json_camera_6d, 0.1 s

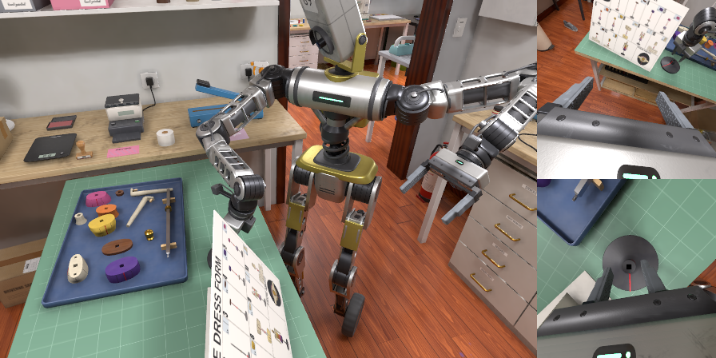R -111 169 948, -31 71 63, 37 -52 77, 49. L 346 51 750, -72 69 5, -43 -50 75, 110. Base. Camera 751, 0 -83 -56
{"right": {"position": [-0.111, 0.169, 0.948], "rotation": [-0.874, -0.475, 0.105, 0.375, -0.520, 0.768], "gripper": 0.049}, "left": {"position": [0.346, 0.051, 0.750], "rotation": [-0.545, -0.516, -0.660, -0.432, -0.501, 0.749], "gripper": 0.110}, "base": [0.000, 0.000, 0.000]}

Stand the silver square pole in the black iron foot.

{"right": {"position": [-0.125, 0.140, 0.944], "rotation": [-0.853, -0.485, 0.193, 0.447, -0.487, 0.751], "gripper": 0.046}, "left": {"position": [0.345, 0.051, 0.750], "rotation": [-0.546, -0.516, -0.660, -0.433, -0.501, 0.749], "gripper": 0.110}, "base": [0.000, 0.000, 0.000]}
